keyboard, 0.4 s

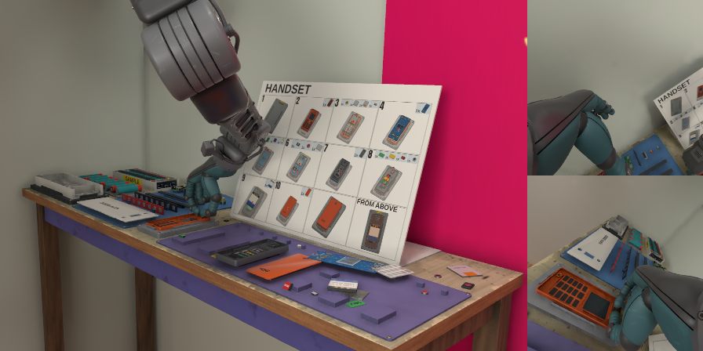R -124 288 1079, -6 100 -2, -64 -3 77, 1, tips 17 35 106, 18 58 108, 6 45 63, -10 43 56. L -177 -149 1178, 0 100 0, -72 0 -69, 96, tips 15 12 123, 21 -106 124, 4 -106 125, -13 -107 122. Base. Camera 296, 0 18 98, 100 -2 0

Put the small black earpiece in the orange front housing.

R> d3 r12 w3 z3 thumb 0 -4 1 index 0 4 1 middle 0 -1 3 ring 0 -1 2
